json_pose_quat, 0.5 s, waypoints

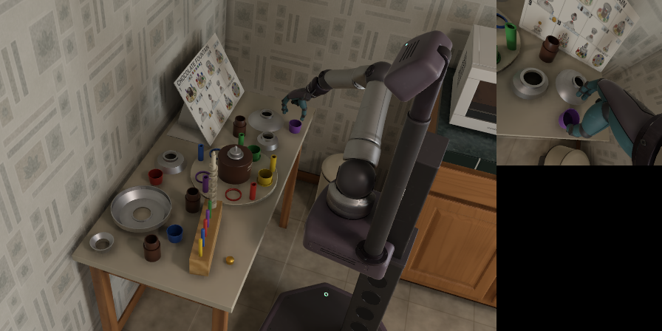R 446 -502 96, 0 0 -100, 99 -14 0, 64, tips 15 8 125, 24 86 126, 6 87 125, -10 40 66, -21 39 59. Base. Camera -116 1192 1398, 30 -68 -67, -89 -46 7
{"arm": {"position": [0.446, -0.502, 0.096], "rotation": [0.001, -0.755, -0.656, -0.002], "gripper": 0.064, "thumb": [0.015, 0.008, 0.125], "index": [0.024, 0.086, 0.126], "middle": [0.006, 0.087, 0.125], "ring": [-0.010, 0.040, 0.066], "little": [-0.021, 0.039, 0.059]}, "base": [0.000, 0.000, 0.000]}

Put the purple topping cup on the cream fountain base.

{"arm": {"position": [0.440, -0.523, 0.065], "rotation": [-0.001, -0.767, -0.641, -0.002]}}
